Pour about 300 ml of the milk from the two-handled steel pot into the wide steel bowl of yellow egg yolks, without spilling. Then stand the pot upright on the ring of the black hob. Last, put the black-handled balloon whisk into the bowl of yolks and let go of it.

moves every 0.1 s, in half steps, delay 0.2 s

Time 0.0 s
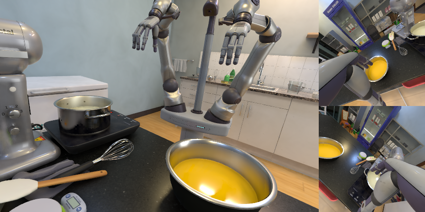C517 R486492450500600499451499413106t516488636i528615637m506616638r482616634 L563500411500600500549500587106t517512636i528385637m506384638r482384634

hold
R497502501 L498502499502500501500
R493504500500504496500 L494504499503498502500i500501500r500501500
R484508500501508491500t500503501i500498501m500499500r500499500 L488508497505494503500t500497501i500502501m500501500r500502500
R476512502500510488500t500507502i500496501m500498500r500497500 L481512493510492506500t500493502i500504501m500503500r500504500
R466518503499514483500t500501500i500499500m500499500 L473518491515490509500t500499500i500503501m500501500r500503500
R456524504500520477500t500508502i500495501m500496500r500495500 L465522488519486511500t500493501i500507501m500503500r500504500
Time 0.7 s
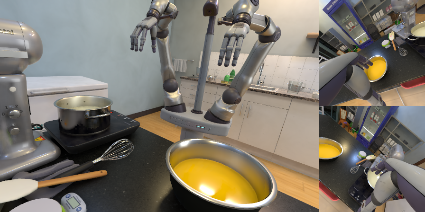C517 R483494450505600499448502415106t516489636i528614638m505615638r482615634 L561501410498600503547498588106t517511636i528386638m506385638r482385634

R450528505501522475500t500501500i500498500m500497500r500498500 L461526488521484512500t500499500i500502500m500503500
R447532506501524475500t500504501m500499500r500495500 L457530486522484513500t500495501i500501500m500502500r500504500
R448530508501524475500t500511501i500494501m500497500 L457530486522482513500t500488502i500505501m500504501
R445532509501524475500t500501500i500499500m500499500 L456530487522482513500t500499500i500502500m500505500r500503500
R445530509500526477500t500505501i500496501m500497500r500497500 L458530488522482513500t500500499i500502499r500503500
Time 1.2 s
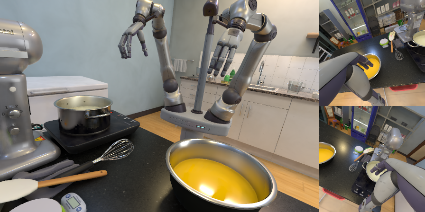C517 R471501451527596496434516427099t517495638i528609638m506612638r483610634 L550508408484596522535485592098t517505637i528391639m506388638r483391634

R445532509500526477500t500495498i500501499m500498500 L456530487524482515500t500503499i500500499m500504500r500503500
R447534510500526477500t500499499i500498499m500495500r500496500 L456532487524482515500t500500499i500502499m500505500r500504500
R447534510501526475500m500495500r500496500 L454532486524480515500t500499500i500501500m500501500r500505500
R447534510501526475500t500502500i500496500m500495500r500495500 L454532486522480513500t500490501i500506501m500503500
R447534510500526477500t500503500i499495500m500495500 L456532487522482513500t500499500i500503500m500502500
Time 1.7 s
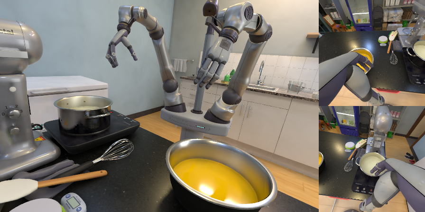C517 R457510454547587487424533444092t517498637i528606638m506608638r483605634 L537516405467586538522467592089t517501637i527395638m505396638r483395634

R447534510497526477500i499494500m500495500r500496500 L456530487524482515500t500498500i500504500m500505500r500504500
R448534508498526476500t500503500m500495500r500497500 L456532487525482513500t500501499i500502499m500505500
R445536509498526476500t500503500i500495500m500495500r500496500 L455534489525480513500t500499499i500504500m500505500r500505500
R448536508497526477500t500503500i500496500m500495500r500496500 L456532487522480513500t500498500i500504500m500505500
R447536510497528477500i500495500m500495500r500495500 L455532489522482513500t500496500i500505500m500505500r500504500
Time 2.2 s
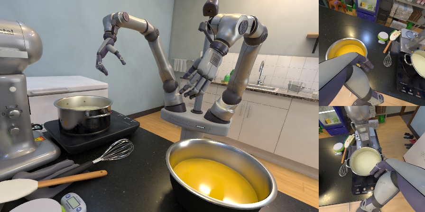C517 R443519456562574473423551463081t517502637i527599638m506600638r484599634 L524524402449571549511448585081t517498637i527401638m506401638r484401634

R447536510497528477500t500503500i500496500m500495500 L455532489523482512500t500495500i500504500m500504500r500503500
R448536508497526477500t500508500i500495500m500495500r500496500 L457532490523482512500t500497500i500504500m500504500r500504500
R446538507496526476500t500507500i500496500m500498500r500495500 L455532489525480513500t500496500i500504500m500504500r500504500
R449538507496526476500t500515499i499491499m500495499 L455532489525480513500t500496500i500505500m500505500r500505500
R448538508493528477500t500500499i500497500m500496500r500497500 L455532489525482513500t500496500i500505500
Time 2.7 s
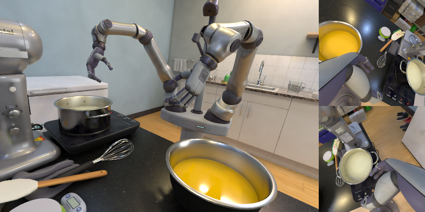C517 R429528457568558454429567480068t517508637i526592638m506593638r484593634 L511532399433552553504431573070t517493637i526407638m505407638r484407634

R451536508493526477500t500503500i500497500m500495500r500497500 L457532490523482512500t500496500i500505500m500504500r500504500
R451538508493526477500t500502500i500498500m500499500r500495500 L457532490523480512500t500496500m500503500r500503500
R452538506493526477500t501513499i499492500m500497500 L455532489523480512500t500496500i500504500m500504500r500504500
R454536507493526477500t500504500i500497500m500496500 L457530490523482512500t500496500i500503500m500504500r500504500
R455538505494526475500t500502500i500498500m500495500r500497500 L454532491523482512500t500496500i500504500m500504500r500504500
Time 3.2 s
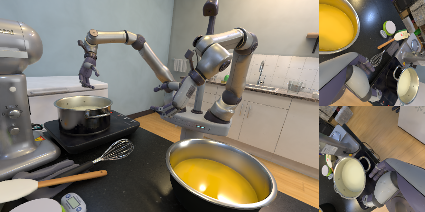C517 R415538459565539434442581491054t517516637i526586638m506588638r485587634 L498540396418531549501416555058t517487637i526413638m505413638r485412634

R458536503491524476500t499502500i500498500m500498500r500498500 L456530492523482512500t500496500
R461538502491524476500t500508499i500495500m500499500 L455532494523480512500t500495500
R464536502491524476500t500501500i500499500 L455530494523480512500t500494499i500504499m500502499
R467536496491522473500t500497500i500502500m500499500 L455530494526480511500t500490499i500506499m500503499
R471534494491522473500 L454530495526480511500t499500500i500499500m500499500
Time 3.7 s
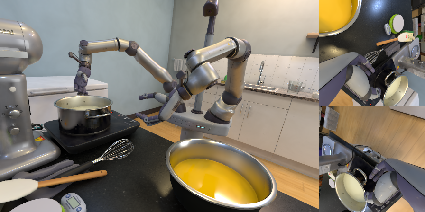C517 R402547459554519418462592496040t517525636i525579638m505584638r485584634 L485548394408511538503406535047t517481637i525418638m505417638r485417634

R477532491491520473500 L454532495523480512500
R481532489489520472500 L453530497523482512500
R486528484489516472500 L454528498523482509500t500502500
R493522481491514473500 L460524501521484508500
R499520483493510477500 L464520502518486509500
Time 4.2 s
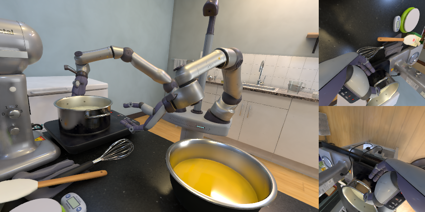C517 R395556455538496407489599491045t517520636i525582638m506583638r485583634 L470557392402493519509401511046t516480637i525417638m506417638r485417634

R502514485494508482500 L473516502515488507500
R503508488496506488500 L480512502510492503500
R503506490498502492500 L487506502507496504500
R500504496 L493502503503498502500
R499500497498500499500 L497502501
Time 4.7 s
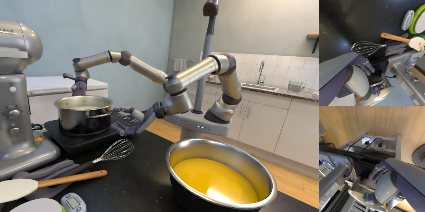C517 R394559452530486406503599486045t517520636i525582638m506583638r485583634 L463560392401486509514401500046t516480637i525417638m505417638r485417634

hold
hold
Rr500499500 Lt500499500m500501500
R502502497t500502500i500499500r500498500 L496498500t500497500i500501500r500501500
R503502490t500507500i500496500m500498500r500495500 L489498503t501492499i500504499m500503499r500505500
R505500480t500504500m500496500 L481498505t500496500i500505500m500505500
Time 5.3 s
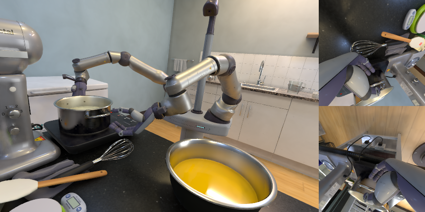C517 R394559451530485406504599485045t517520636i525582638m506583638r485583634 L462560392401486508514401499046t516479637i525417638m505417638r485417634

R508500472t500503500i500498500m500499500r500495500 L472498504t500493499m500503499r500505500
R510500468t501512498i499493499m500496499r500496500 L467498504t500501500i500500501m500501500r500502500
R510498468t500503500i500496500m500496500r500496500 L467496504t500498500i500504500m500504500r500504500
R509498470t500502500 L470494503t500498501i500505500
R507498476t499498501i500499501m500497501 L475498503
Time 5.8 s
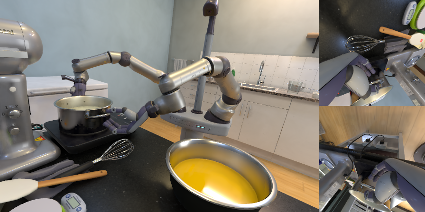C517 R396559445530485406504599485031t517530636i525576637m506579637r486576634 L456560393401486508514401499036t517473636i525421638m506421637r486422634

R505498484t500501500i500499500m500501500 L482498503t500496500i500503500m500501500
R505498489t500509498i500495499m500498499 L489498503t501489497i499507498m500504499
Rt500501500i500498500m500499500 L496498500t499500500i500499500m500501500
Rt500505499i500496499m500497500 Lt499503500i500498500
Rt500496502i500502501m500501501
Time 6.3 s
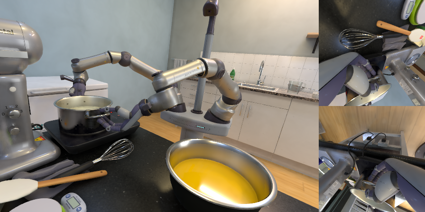C517 R398559440530485406504599485024t517534635i524572637m506576637r486574634 L450559394401486508514401499021t517466636i524430637m506426637r486425634

Rt500498501i500499500m500499500r500497500 Lt500500501i500501501m500502501r500503500
Rt500501501i500498501m500496500r500495500 Lt500496500i500504500m500504500r500505500
Rt500504500i500496500r500495500 Lm500505500
Ri500496500m500496500r500495500 Lt500495500i499506500m500505500r500505500
Rt500504500i500495500m500496500r500495500 Lt500496500m500505500r500505500
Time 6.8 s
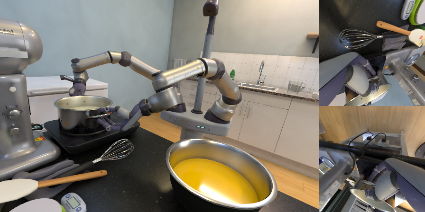C517 R398559440530485406504599485022t517533637i524570638m506572638r486571634 L451559394401486508514401499023t516468637i524429638m506429638r486429634

Rt500504500i500495500m500496500r500495500 Li500505500m500505500r500505500
Ri500495500m500496500r500495500 Lt500496500i500501500m500505500r500505500
Rt500504500i500495500m500496500r500495500 Lt500496500m500505500r500505500
Rt499504500i500495500m500496500r500495500 Lt500496500m500505500r500505500
Rt499504500i500500499m500496500r500495500 Lt500496500m500505500r500505500
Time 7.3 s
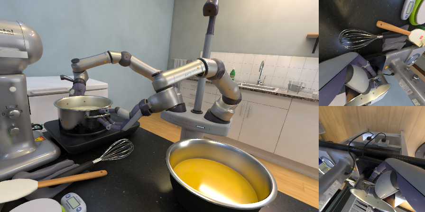C517 R398559440530485406504599485010t517539637i524563638m506566638r487564634 L451559394401486508514401499011t517463637i524433638m505436638r487436634

Rt500504500i500501499m500496500r500495500 Lt500496500m500505500r500505500
Rt500504500m500496500 Lt500496500m500504500
Rt500504500m500496500 Lr500500499
Rt500499500i500501500m500496500 Lt501490496i499508497m500502498r500503499
Rt501506498i500497500m500500499 Lt502479491i499515495m500505497r500504498
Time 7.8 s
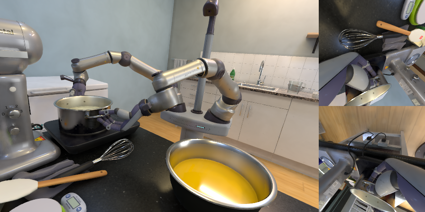C517 R398559440530485406504599485002t516543637i524564638m506560638r488557634 L451559394401486508514401499004t517458637i524433638m505443638r488441634

Rt502518493i499491497m500497498r500499499 Lt504471486i498519492m500508495
Rt503528487i499484494m500495496r500498499 Lt503475489i499517494m500506497r500504498
Rt504529486i499484493m500494497r500497498 Lt503473488i499518493m500506497r500504498
Ri499484493m500495497r500494497 Lt503474487m500505497
R498502503t503525488 L501498498t503473487i498519493m500506497
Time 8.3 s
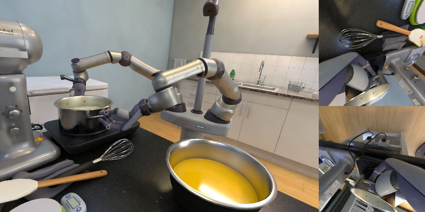C517 R398558439530485406504599485000t517548635i523562637m506556635r488557634 L450559394401486508514401499000t517455636i524435638m506445636r488443633

R497498505r500495498 L501494498
R497488505r500496498 L502486501
R496478507 L502474501
R498466508t502523489i499483492r500494497 L504462500
R499454506500502500500t501520490i498481492 L505454499t502478490i498523491m500507496r500506497
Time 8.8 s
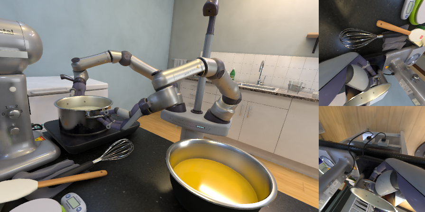C517 R399558439530485406504599486000t517550635i523563638m506556635r488558634 L450558394401487508513401499000t517452635i524433639m506445637r488441634

R499452506 L507452497
R499460506 L507456497
R499468506 L505466496
R499474506 L505474496
Rt501519491i498479491
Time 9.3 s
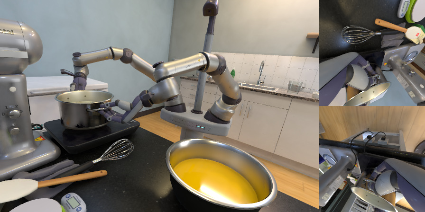C517 R399550440530485406505599486000t518552634i524564638m506556635r488559634 L451551395401487509513401499000t518451635i524432639m505445637r488441633

L504482493
L504484493
R495486504 Lt501480491i498524490
hold
R498486503t500518491 L505484491
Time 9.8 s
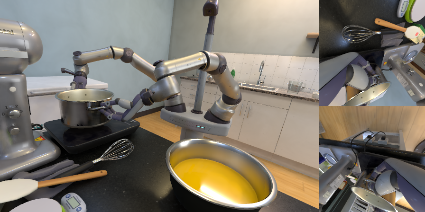C517 R400549440530485406505599486000t518552634i524564638m505556635r488559634 L451550396401486509513401498000t518451635i524432639m506445637r488441633

R502486501499500502500 L510484492
R507482497 L518480490
R515480495 L526478488499496502500
R527476491499498502500 L538476483
R538474483 L552472480499496502500t500481491
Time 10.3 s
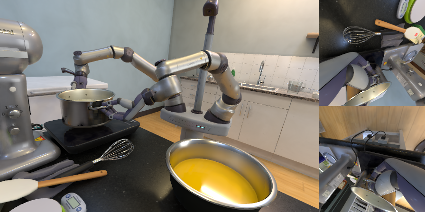C517 R401548439530485406505599486000t517552634i524564638m506556635r488559634 L453549395401486508513401499000t518451635i524433639m505445637r488441633

R551472475500496500500t500517492 L568470473499494502500
R563468470500494500500 L580468472499492502500
R571468468499494502500 L590468471499492502500
R578468463499494502500 L599466469499492502500
R580470460500494500500 L602468466499490502500
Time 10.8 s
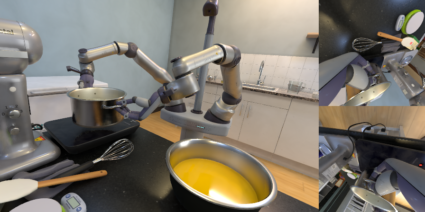C517 R415544433534485407506599486000t517551634i524564638m505556635r488559634 L469545390401486504513401499000t517450635i524433639m505445637r488441633

R580468460500494500500 L604470467499490502500
R582468461499494502500t499517492r501492496 L606470468499492502500
R580470460499492502500 L603470469499492502500
R582470461499492502500 L606470468497490501500
R583472459500492500500 L606472468497490501500t500482492i498525489m500506497
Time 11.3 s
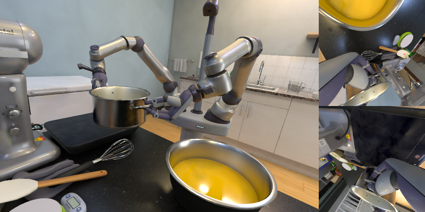C517 R439539421540485410506599486000t517551634i524564638m505556635r488558633 L495540383401486497514401500000t517450635i524433639m506445637r488441633

R583472459500492500500 L606472468500490500500
R580474460502494501500 L605474470502490501500
R583472459503494499500t499516493i498479491 L608474469503490499500
R580476460504492498500 L606476468504490498500
R583476459507492497500 L608476469505490496500
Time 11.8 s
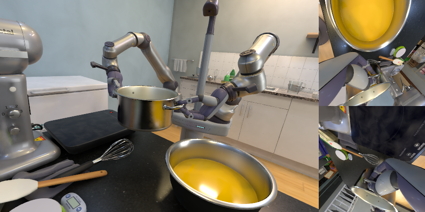C517 R463535409547486413507599488000t517551634i524564638m505556635r488559633 L523536375402486489514401500000t517451635i524433639m506445637r488441633

R582476461509494496500 L606478471508490495500
R582476461511492493500t503523488i499483493r500497499 L607478474510490495500
R583478459514492492500 L608480472513490494500
R583482459516494493500 L606482471517490492500
R577482462517494492500t502521489i498481492m500495498r501493497 L603484473517492492500
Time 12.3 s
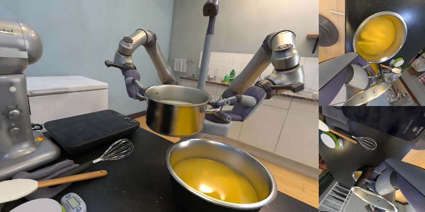C517 R488532397554491416513599498000t517552634i524564638m506556635r487560634 L550533368402493481509401492000t517451635i524434638m505445637r488441633

R573484465519494493500t503521489r500494498 L599484476517492492500
R569488467519494493500 L593488477517490492500
R557490471516496493500 L580494480514492492500t499483492
R548494475513496494500 L570498481513494494500
R537496481509498496500 L559498484509494496500
